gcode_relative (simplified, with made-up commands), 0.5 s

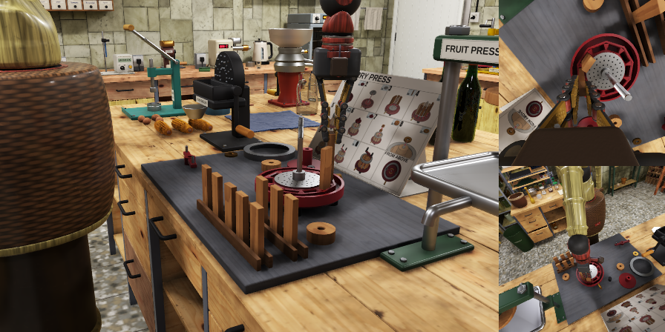R 581 -357 999, 0 1 -100, -81 58 1, 11. Base. Camera -99 -1048 1234, 53 79 -31, 83 -56 0

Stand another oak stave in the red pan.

G91 G1 X-0.9 Y0.2 Z-0.8 A0.0 B0.0 C-0.6 S0.1
